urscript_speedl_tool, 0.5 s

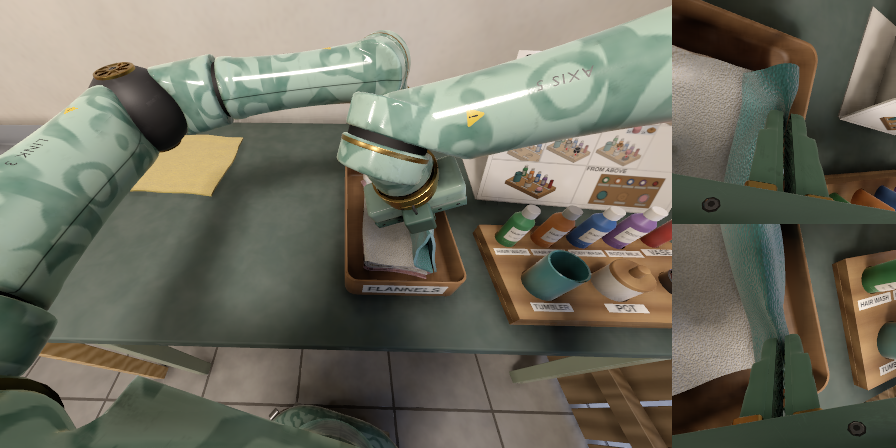R 141 296 241, 46 85 26, 88 -47 -3, 4. L 148 295 414, 46 83 32, 88 -47 -3, 4. Base. Head 14 52. Camera 1243, 0 78 62, 100 0 0

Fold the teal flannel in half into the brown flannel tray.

speedl(in_tool([-0.004, -0.061, 0.012, 0.00, 0.00, 0.00]), a=5) # right
rq_move(250) # right
speedl(in_tool([-0.004, -0.062, 0.012, 0.00, 0.00, 0.00]), a=5) # left
rq_move(251) # left
set_base([0.000, 0.000, 0.000])
set_head([0.00, 0.00])
